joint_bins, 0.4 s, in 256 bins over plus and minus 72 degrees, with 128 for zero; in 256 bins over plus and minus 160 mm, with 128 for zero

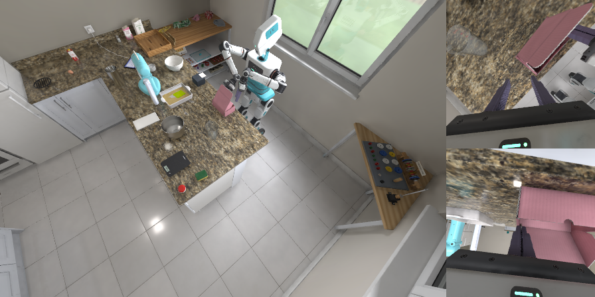R joints 122 11 -138 129 -149 78 141, 529 -94 99, 90 -1 -43, 2 100 2, 2. L joints 120 36 -95 96 102 -90 18, 509 146 231, 28 -4 -96, -65 -74 -16, 58. Torso joints 373. Base. Camera 1341 978 1378, -31 -37 -88, -78 62 1

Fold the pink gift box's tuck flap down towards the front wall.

128 128 128 128 128 128 128 0 123 93 133 67 138 104 55 115 128 128 128 128
